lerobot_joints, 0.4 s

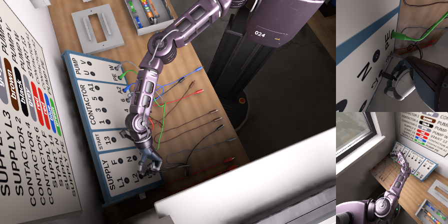R joints 67 39 -79 46 -50 36 -7, 710 -257 127, 97 14 -19, -24 69 -68, 8, tips 15 25 91, 15 54 91, 5 37 62, -8 33 54, -18 33 48. Torso joints 745. Base. Camera 750 -200 958, -33 -7 -94, -32 95 4
{"j1.pos": 67.1, "j2.pos": 39.5, "j3.pos": -78.9, "j4.pos": 46.0, "j5.pos": -49.6, "j6.pos": 36.0, "j7.pos": -6.8, "grip.pos": 10, "thumb_x.pos": 15.1, "thumb_y.pos": 24.6, "thumb_z.pos": 90.7, "index_x.pos": 14.8, "index_y.pos": 53.5, "index_z.pos": 91.1, "middle_x.pos": 5.4, "middle_y.pos": 36.9, "middle_z.pos": 61.6, "ring_x.pos": -8.3, "ring_y.pos": 33.3, "ring_z.pos": 54.4, "little_x.pos": -18.1, "little_y.pos": 33.4, "little_z.pos": 47.7, "t1.pos": 744.6, "forward.pos": 0.0, "left.pos": 0.0, "turn_left.pos": 0.0}

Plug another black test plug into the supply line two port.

{"j1.pos": 67.2, "j2.pos": 39.5, "j3.pos": -78.8, "j4.pos": 46.2, "j5.pos": -49.5, "j6.pos": 36.5, "j7.pos": -7.1, "grip.pos": 10, "thumb_x.pos": 14.7, "thumb_y.pos": 25.6, "thumb_z.pos": 90.6, "index_x.pos": 14.8, "index_y.pos": 53.3, "index_z.pos": 91.5, "middle_x.pos": 5.4, "middle_y.pos": 36.9, "middle_z.pos": 61.9, "ring_x.pos": -8.4, "ring_y.pos": 33.4, "ring_z.pos": 54.7, "little_x.pos": -18.2, "little_y.pos": 33.4, "little_z.pos": 49.0, "t1.pos": 744.7, "forward.pos": 0.2, "left.pos": -0.1, "turn_left.pos": 0.0}
